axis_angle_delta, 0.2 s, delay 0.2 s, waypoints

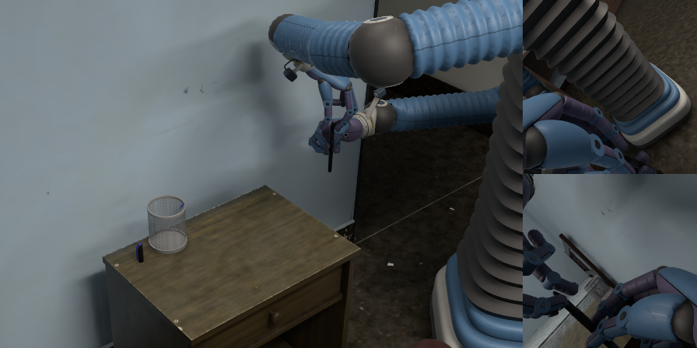R 589 -10 584, 9 100 1, 100 -9 0, 6, tips 16 32 144, 24 52 143, 6 52 142, -10 36 58. L 598 -6 651, -2 3 -100, 100 8 -2, 17, tips 14 -27 144, 23 -59 143, 6 -58 142, -8 -32 71. Camera 628 1658 1560, 6 -84 -54, -100 -9 2

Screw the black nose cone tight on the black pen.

right position: 0.0 0.0 0.0; rotation: -0.65 0.76 0.04 0.7; gripper: 0.0; thumb: 0.0 1.6 -0.1; index: -0.2 -0.9 -0.4; middle: -0.1 -0.8 -0.4; ring: 0.0 0.0 0.0
left position: -0.1 0.2 0.0; rotation: 0.02 -0.03 1.00 34.5; gripper: 1.6; thumb: 0.0 0.0 0.0; index: 0.0 0.1 0.0; middle: 0.0 0.1 0.0; ring: 0.0 0.0 0.0
